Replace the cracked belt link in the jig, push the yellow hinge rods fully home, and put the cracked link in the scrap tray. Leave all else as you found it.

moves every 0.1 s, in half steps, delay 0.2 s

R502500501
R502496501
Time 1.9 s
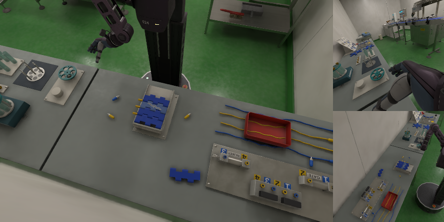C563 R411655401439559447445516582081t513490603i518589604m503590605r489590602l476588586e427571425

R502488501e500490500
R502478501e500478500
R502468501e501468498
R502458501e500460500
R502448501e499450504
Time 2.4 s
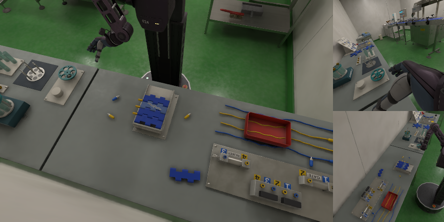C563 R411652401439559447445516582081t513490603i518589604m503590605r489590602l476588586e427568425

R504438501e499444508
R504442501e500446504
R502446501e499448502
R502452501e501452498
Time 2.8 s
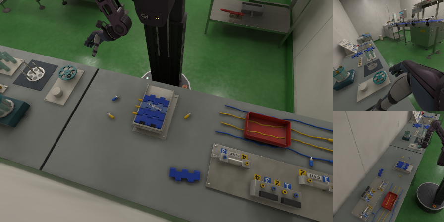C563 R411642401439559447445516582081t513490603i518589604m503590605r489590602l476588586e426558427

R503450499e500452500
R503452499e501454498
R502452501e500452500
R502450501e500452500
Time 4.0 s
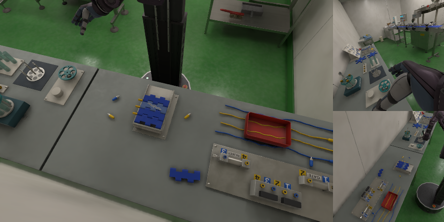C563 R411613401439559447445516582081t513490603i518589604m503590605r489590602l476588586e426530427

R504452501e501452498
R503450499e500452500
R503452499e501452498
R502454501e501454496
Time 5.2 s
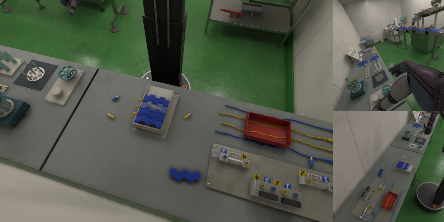C563 R411596401439559447445516582081t513490603i518589604m503590605r489590602l476588586e427512425

hold
R507504498501500498500
R516516498502500490500
R531532493504500480500
R545548490503498469500
R563564486503500458500e465538474
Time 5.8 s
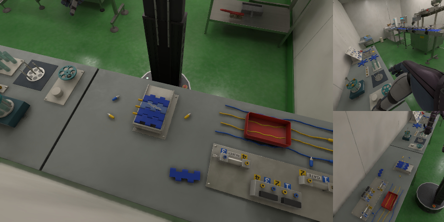C563 R412598400441561448445517582081t513490603i518589604m503590605r489590602l476588586e426514424

R582576487506500446500e454550469
R604582487508504436500e447562464
R622580485507506426500e445572466
R639572483507512417500e440586468
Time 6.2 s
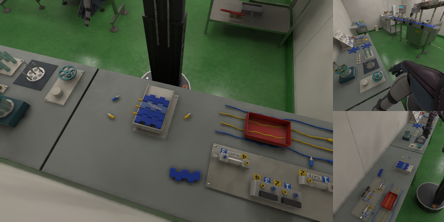C563 R425611398461577450452529583081t513490603i518589604m503590605r489590602l476588586e419522418

R650558479505518410500e434598472
R655538470506526402500e429610479
R652516456506534397500e428622487
R638492438503544394500e427632500
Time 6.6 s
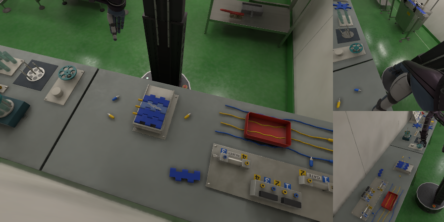C563 R452624395502590456480544588081t513490603i518589604m503590605r489590602l476588586e408540412

R610472416501556393500e431638512
R573460395502568396500e432640527
R535462389511578401500e442640538
R510478397528588406500e457642544
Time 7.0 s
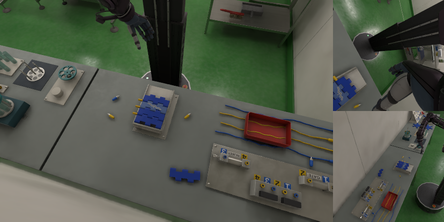C563 R478622382544575450536536586081t513490603i518589604m503590605r489590602l476588586e395564413

R498500416553594407500e473640547
R490524432572596408500e487634551
R475550439587598409500e497632557
R453574443592598413500
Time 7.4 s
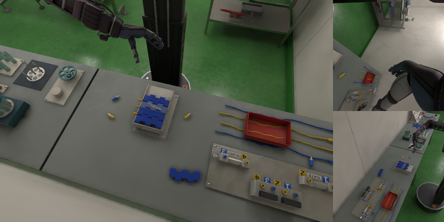C563 R480619363551559437584482551081t513490603i518589604m503590605r489590602l476588586e390589421

R431598452592598418500
R412618466590596423500
R399628484588598427500
R401610500582594433500
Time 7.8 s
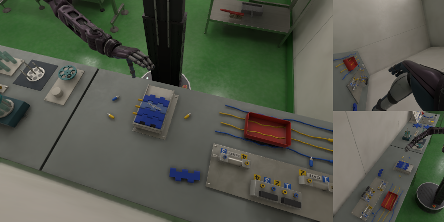C563 R470633353547568444565430471081t513490603i518589604m503590605r489590602l476588586e390611434

R416578512571584444500e507554569
R440544522558570456500e504538555
R460524532551554468500e502526544
R475514536546540475500e500516532
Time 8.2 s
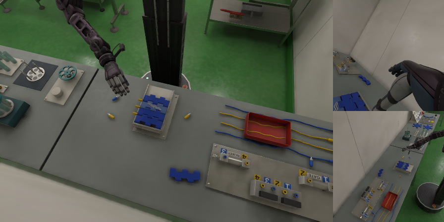C563 R451653354547575454498449414081t513490603i518589604m503590605r489590602l476588586e392622447

R485512539542528480500e499510525
R494512538536520484500e498508521
R497510535530512490500e498506516
R501508530523508492500e499504513
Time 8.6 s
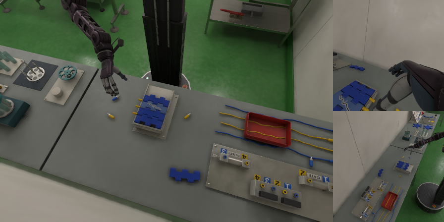C563 R447656361550580466472477407081t513490603i518589604m503590605r489590602l476588586e391624452

R501504520515504495500e499502508
R502502511
hold
R502500501502500501500
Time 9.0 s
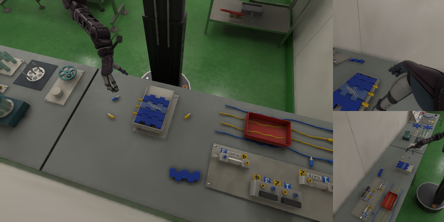C563 R447657366552581473468489406081t513490603i518589604m503590605r489590602l476588586e391625454

hold
hold
hold
Ri499500500m500494500r500499500
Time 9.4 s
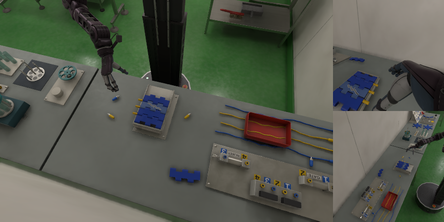C563 R447657366552582474468490406081t513490603i518589604m503590605r489590602l476588586e391625454

Ri498500500m500472495r500483501l501493503
Ri496500500m501453477r501456489l503469505
Ri496500500m502456463r502447464l506449489
Rm502475466r502463455l505453465
Rr501487466l504476460
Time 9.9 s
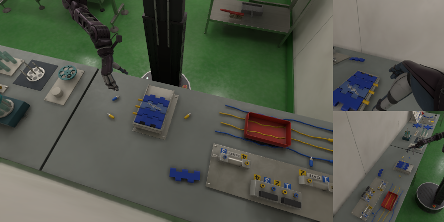C563 R447657366552582474468490406068t513490603i515589604m503552593r490559599l478569591e391625454

Rm500498493r501499485l501496474
Rm500499495l500500493
Rt500505501i500495501r500500497l500500497
R504504500499500502500t500510499i499489496
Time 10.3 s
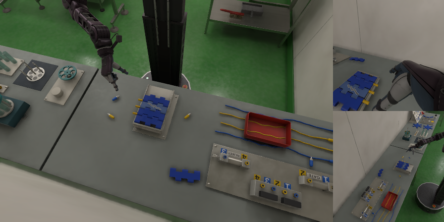C563 R447657366552582474468490406060t513489603i513588604m505537566r492534557l482533552e391625454

R507508498t500512495i500488492r500500499
R507512498500502504500t500513489i500491489
R508512497502502505500t500511488i501492489
R510514495503502508500t500511491i500490493
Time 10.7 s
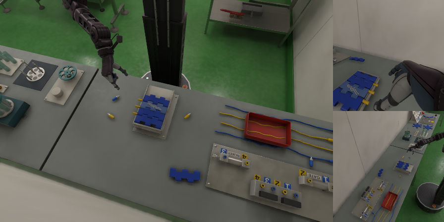C563 R447658366551582474468489406042t513501601i513574600m505536562r492534555l482533550e392625454

R510516495503500508500t501511495i501489496
R510520495503500510500t501510498i501491499
R510522495503500510500t501508500i500499500
R513522494503502510500t500505499i501495498m500500499r500500499
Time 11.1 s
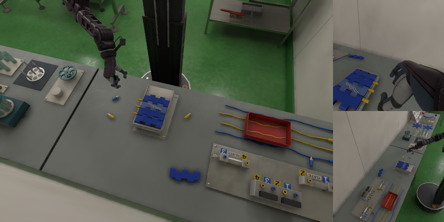C563 R448661365547585475468490406022t513515591i514563591m505536562r492534556l482533550e395627452

R513522494503502510500t500499500i501495500m500501500r499500500
R513522494503502508500t500499500i500495500
R513522494503500508500t500501500i500497501m500500501
R510522495503500508500t500503500
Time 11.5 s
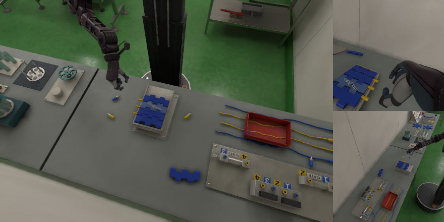C563 R450665364541588476468489406015t514520590i515557591m505537562r491534555l482533550e398629450

R510520495503500510500t500504500r501500500
R510518495501502509500t501510497i502490496m500500498r501500499l501500499
R510516495502502507500t500502500i500499500m500500499r501500500l501500500
R510518497502502507500t501505498i501495498m500500499r500500499l500500499
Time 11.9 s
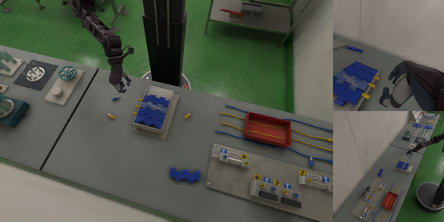C563 R451670363537590478468490406011t514522590i514555591m505536563r492534555l482533550e402630448

R510516497503500508500t500497501i499505502m500500501r500500501l500500501
R508516497t500497501
R507512494502500505500
R508512497502502505500
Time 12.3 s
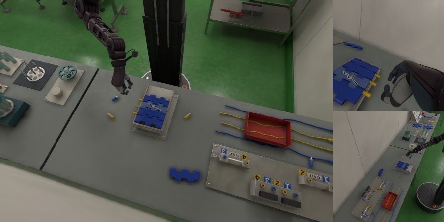C563 R453673362532592479468490406007t515525590i515554591m505536562r492534555l482532550e404631447

R508510497
R507508498500500504500
hold
hold
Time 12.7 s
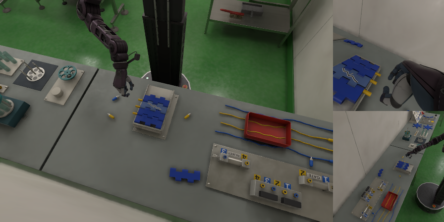C563 R453675361530593480467490406010t514523590i515555592m505536562r492534556l482533550e406632446

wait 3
R504498501
hold
R504500501
hold
hold
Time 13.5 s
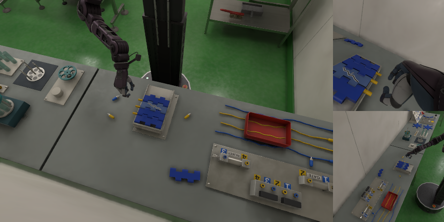C563 R454675361529594480468489406010t514523590i515555592m505536562r492534556l482533550e407632446

hold
R513510499503502510500
R522524498507504520500e531504476
R533538498512504530500
R536542497512504535500
R536544497512504535500
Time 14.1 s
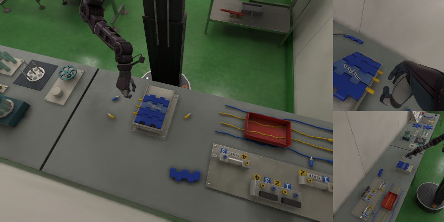C563 R456680361519597483467490406010t514523590i515555592m505536562r492534556l482533550e412633442

R531544497512504530500
R524546499508502523500
R515544499
R506530502
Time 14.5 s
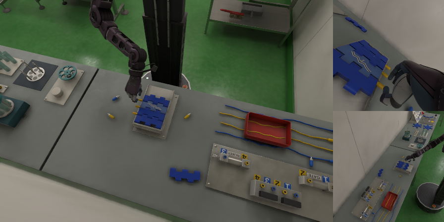C563 R462688361499599490467490406010t514523590i515555592m505536562r492534556l482533550e424634437

R502514501
hold
R502500501
hold
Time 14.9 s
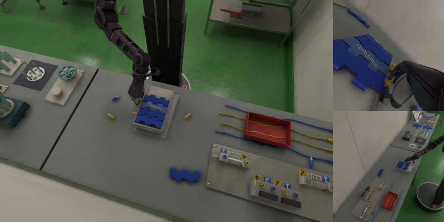C563 R462692361497599490468490406010t514523590i515555592m505536562r492534556l482533550e427635437

Rt500505500i500495500
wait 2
Ri501495500
Rt500501500i501495500
Rt500496500i501495500
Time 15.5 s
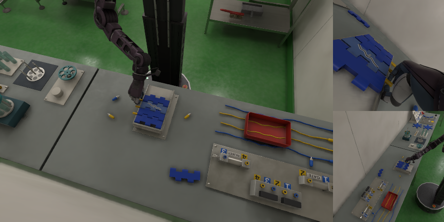C563 R462692361497599490468490406003t514528590i515551592m505536562r492534556l482533550e426635437

Rt500500499i500497498r500500499
Rt501507496i501493495m500500498r500500498l500500498
Rt502513493i503489491m500500497r500500497l501500498
Rt502513493i503488492
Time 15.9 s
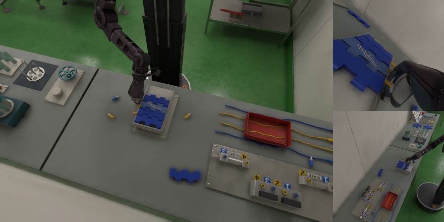C563 R462692361497599490468490406002t514527590i516547592m505536562r492534555l482533550e426635437

R495498502499500502500t502513494i503487493m500500497r500500498l501501498
R480498507r500500498
R458498514m500500497r500500498l500500498
R436500520i503487492r500500498l500500498e442496522
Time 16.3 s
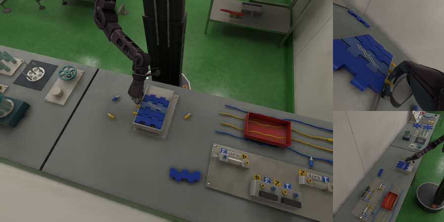C563 R461692361497599490468489406000t515529589i516546591m505537559r492534553l483533548e425635437

R417500526m500500497r500500498e428492530
R405500530e422488536
R400500532m500500498r499500498l500500498e421484542
R400500530
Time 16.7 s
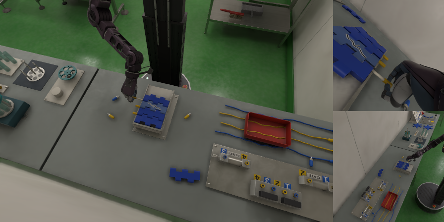C563 R449692365497599490468489406000t515529589i516546591m505537555r492534550l482533545e413634443

R410502534503500499500m500501498r500501498l500501498
R423508539505500498500
R438514544510502497500
R446520550511500498500
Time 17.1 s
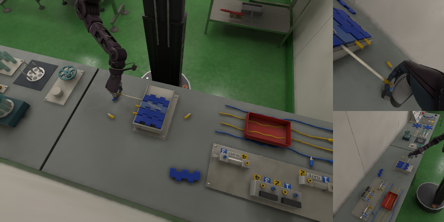C563 R431692371497600491468490406000t515529589i516546591m505537553r492534548l482534543e400630451

R453522548511500498500r499501499l500501500
R462522543510500497500
R473524530
R486528518504500500500e493498506
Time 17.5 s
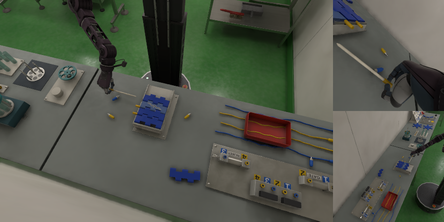C563 R420696380499600497467497406000t515529589i516546591m505538553r492535547l482535543e394628457

R495524507503500499500
hold
hold
R502500501
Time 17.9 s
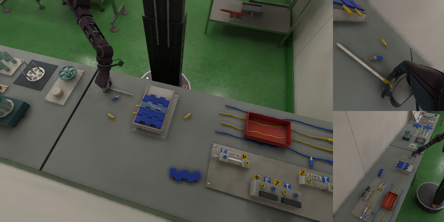C563 R417701383500600500467500405000t515529589i516546591m505538553r491536547l482535543e393628458

hold
Rt501510496i502490494
Rt500503499i501496498
Rt500499500i500501500
Rt500497500i499503500
Rt500495500i499505500
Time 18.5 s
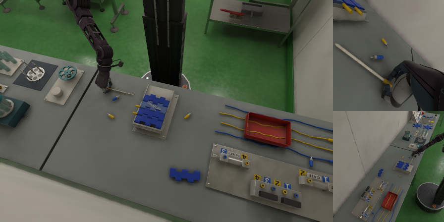C563 R417701383500600500467500406001t514528590i516546592m505538553r491536547l482535543e393628458

Rt500493501i499509500m500499504r500500503l500498502
Rt500495501i499508500m500498506r500499503l500499502
Rt500500501i499507500m500498506r500500504l500498505
R503496499t500502500i499504500m500500505r500500503
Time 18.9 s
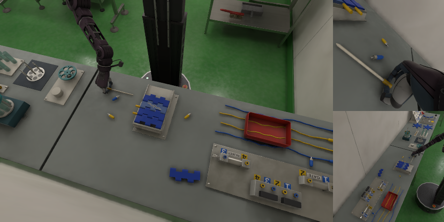C563 R417701383500600500467500406011t514521590i515554591m505536556r491535549l482534544e393628458

R506472496t500501500i500501500m500501504r500499505l501499505
R515450489t500503498i501495498m500501502r500499503l501500502
R542446469497500501500t501507497i502490497m500501498r500500499l501501499
R571462450495500502500t500502499i500499500m500500501r500500501l500500501
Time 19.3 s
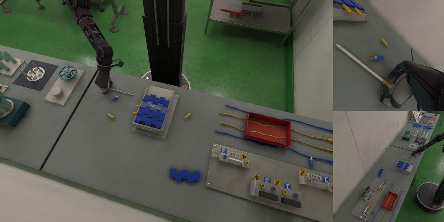C563 R418697382500600500467500406010t514523590i514556591m505536561r491534554l482533550e392627458

R592476435494500504500t500498501i499502502l500500501
R595482432494500504500m500500502e568518434
R596482430493500502500m500500501e572512431
R593482433493500502500i500501500e573508434
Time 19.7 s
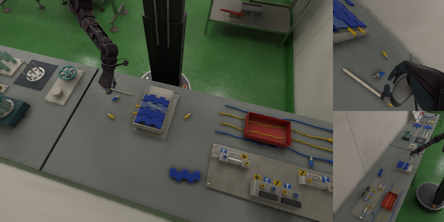C563 R430691373499600497467497406007t514525590i515554591m505536562r491534555l482533550e402630448

R592482435493500502500e580506437
R590484434494500504500e581500439
R583490440495500502500e582496444
R572500448495500502500
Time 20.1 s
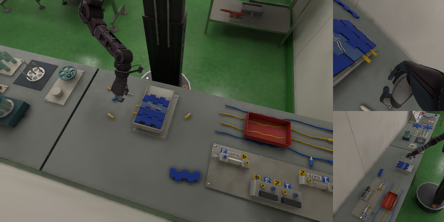C563 R447688360498600493467493406010t514523590i515555592m505536562r491534555l482533550e416631436

R546518469
R523530485
R505526498
R502512501
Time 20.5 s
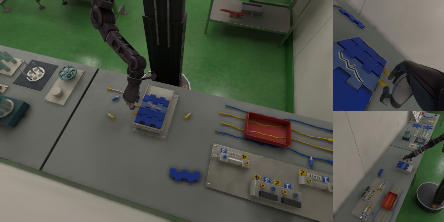C563 R459690352496599491467490406010t514523590i515555592m505536562r491534555l482533550e428631430

hold
hold
hold
Rt500505500i500495500
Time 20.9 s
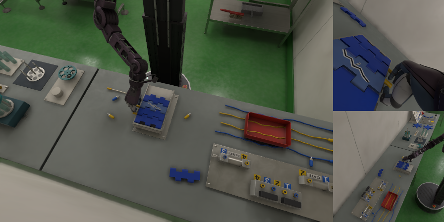C563 R459692352496599490467490406010t514524590i515555592m505536562r491534555l482533550e429631430

hold
hold
Ri500495500
Ri501495500
Rt500496500i501495500
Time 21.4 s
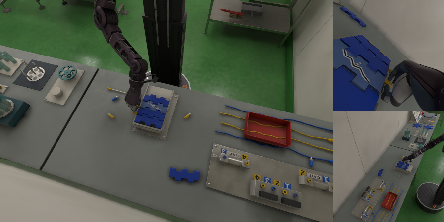C563 R459692352496599490467490406003t514528590i515550592m505536562r491534555l482533550e429631430

Rt500498500i500499499
Rt501505497i501495496m500500499r500500499l500500499
Rt502512494i502490493m500500497r500500498l501500498
Rt502515493i503488492
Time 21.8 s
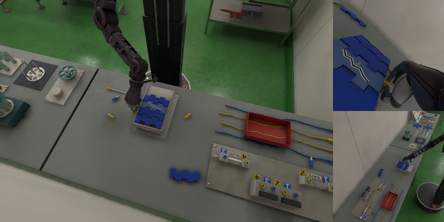C563 R459692352496599490467490406002t514527590i516547591m505536562r491534555l482533550e429631430

R494500504m500500497r500500498l501500498
R482500508i502488493m500500497r500500498l501500498
R461500513r500500498
R440498517m500500497r500500498l500500498
